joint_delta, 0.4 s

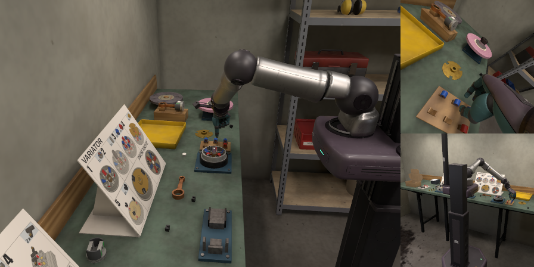R joints 0 77 -53 87 49 20 33, 478 -394 62, -1 0 -100, -1 -100 0, 10, tips 16 29 124, 15 65 126, 7 43 74, -10 40 66, -22 40 59. Torso joints 838. Base. Camera 443 925 709, 8 -89 -44, -100 -9 0

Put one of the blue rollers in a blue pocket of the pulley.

R499515500487503501510503t499498501i499502500m500500500l501499501 B500500500
